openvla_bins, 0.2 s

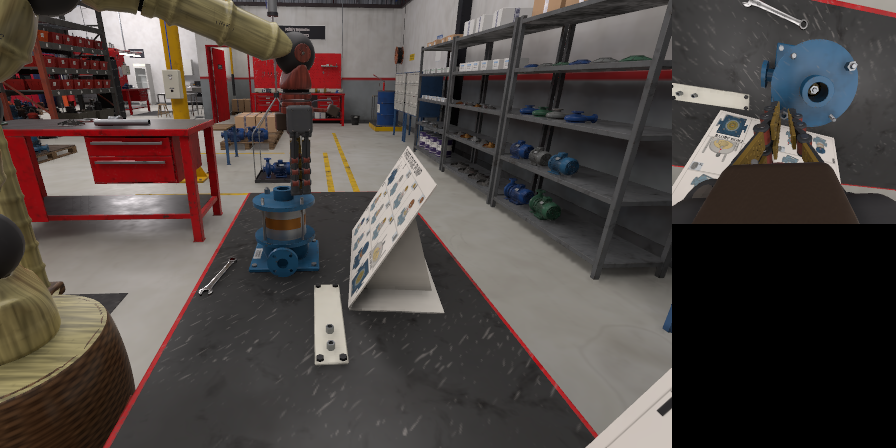R -84 -90 862, 0 93 36, -25 -35 90, 12. Camera 435, 1 -93 -36

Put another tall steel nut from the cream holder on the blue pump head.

130 131 130 128 128 128 17
